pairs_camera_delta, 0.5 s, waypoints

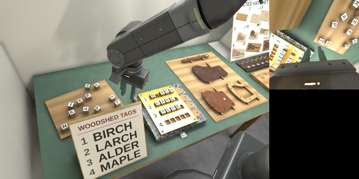R -24 15 623, -10 67 74, -90 -37 21, 26. Base. Camera 554, 10 -67 -74

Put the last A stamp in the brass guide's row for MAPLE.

position x=-134 y=+28 z=-20 rotation rx=+3.0 ry=-19.8 rz=-21.2 | base forward=+0 left=+0 turn_left=+0.0
